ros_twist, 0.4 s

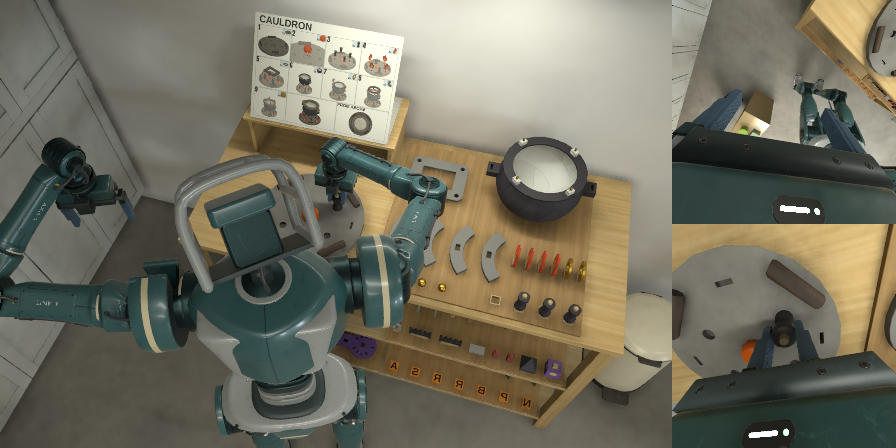R 525 -167 70, 0 0 -100, -39 -92 0, 29. L 299 364 403, 0 0 -100, 0 -100 0, 110. Base. Camera -483 -111 1469, 55 -3 -84, -10 -99 -4

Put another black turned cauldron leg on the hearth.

right_twist: {linear: {x: 0.000, y: 0.000, z: 0.000}, angular: {x: 0.00, y: 0.00, z: 0.00}}
right_gripper: {position: 0.043}
left_twist: {linear: {x: 0.000, y: 0.000, z: 0.000}, angular: {x: 0.00, y: 0.00, z: 0.00}}
left_gripper: {position: 0.110}
cmd_vel: {linear: {x: 0.000, y: 0.000}, angular: {z: 0.000}}
